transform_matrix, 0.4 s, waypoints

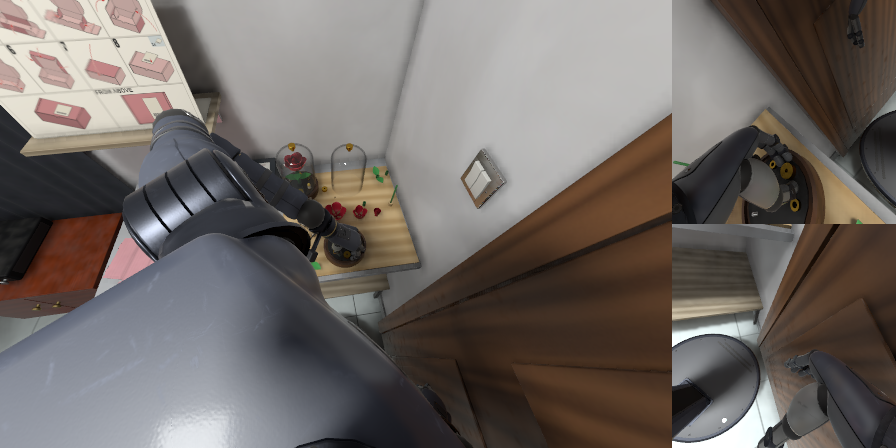R 153 -164 807, -43 0 -90, 89 15 -43, 96, tips 15 -12 123, 21 106 124, 4 106 125, -13 107 122, -28 104 102. L 293 243 859, 0 1 -100, -68 74 1, 28, tips 15 -25 124, 24 -68 126, 7 -68 125, -10 -41 66, -21 -39 60. Base. Head 51 60. Camera 92 52 1537, 31 38 -87, 77 -63 0
right matrix: -0.131 0.893 -0.431 0.153 0.989 0.147 0.004 -0.164 0.067 -0.426 -0.902 0.807; gripper: 0.096; thumb: 0.015 -0.012 0.123; index: 0.021 0.106 0.124; middle: 0.004 0.106 0.125; ring: -0.013 0.107 0.122; little: -0.028 0.104 0.102
left matrix: -0.737 -0.676 -0.004 0.293 -0.676 0.737 0.010 0.243 -0.003 0.010 -1.000 0.859; gripper: 0.028; thumb: 0.015 -0.025 0.124; index: 0.024 -0.068 0.126; middle: 0.007 -0.068 0.125; ring: -0.010 -0.041 0.066; little: -0.021 -0.039 0.060
base: 0.000 0.000 0.000
head: 0.885 1.051

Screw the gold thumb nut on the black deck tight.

right matrix: -0.128 0.896 -0.425 0.152 0.989 0.145 0.006 -0.164 0.067 -0.420 -0.905 0.807
left matrix: -0.170 -0.985 0.002 0.295 -0.985 0.170 0.007 0.243 -0.007 -0.001 -1.000 0.859; thumb: 0.015 -0.026 0.124
head: 0.883 1.050
